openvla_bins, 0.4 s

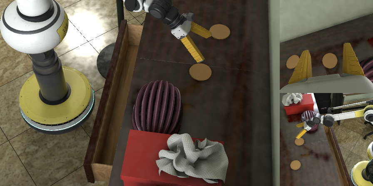R 265 -178 1679, 72 57 39, -30 77 -56, 111. Camera 2367, -1 -59 -81

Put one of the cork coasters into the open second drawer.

128 144 150 128 128 128 255
